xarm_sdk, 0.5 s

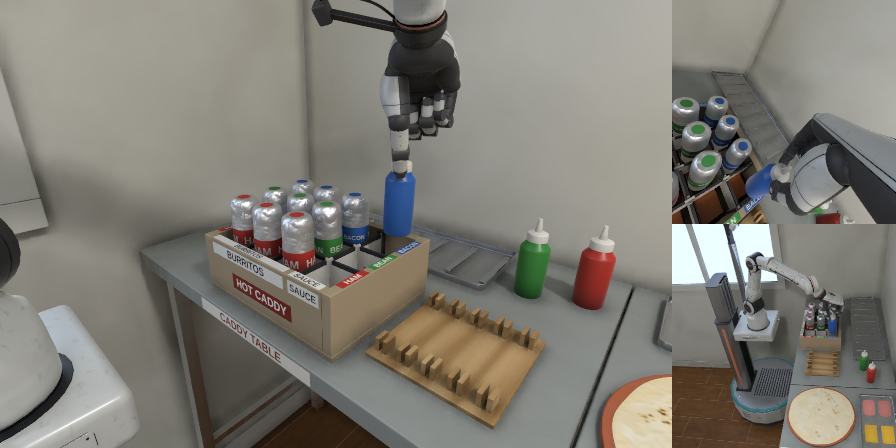R 609 -200 1134, 1 -1 -100, 87 49 0, 14, tips 21 42 176, 22 91 178, 9 63 90, -14 60 80, -31 59 73. Base. Camera 96 -541 1263, 67 64 -36, 69 -73 -1
arm.set_servo_cartesian([609.2, -199.7, 1134.5, 179.9, 0.7, 119.2])
arm.set_gripper_position(87)
arm.move_thumb(21.4, 42.0, 176.0)
arm.move_index(22.2, 90.9, 177.7)
arm.move_middle(9.2, 63.4, 89.6)
arm.move_ring(-14.4, 59.7, 80.3)
arm.move_little(-30.9, 58.9, 72.6)
base.move(0.0, 0.0, 0.0)

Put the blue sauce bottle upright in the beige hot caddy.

arm.set_servo_cartesian([603.2, -178.1, 1128.9, 180.1, 0.0, 120.2])
arm.set_gripper_position(1)
arm.move_thumb(22.6, 55.4, 172.5)
arm.move_index(23.8, 78.4, 174.3)
arm.move_ring(-14.6, 60.7, 79.8)
arm.move_little(-30.8, 59.8, 71.7)
base.move(-0.1, -0.1, 0.0)
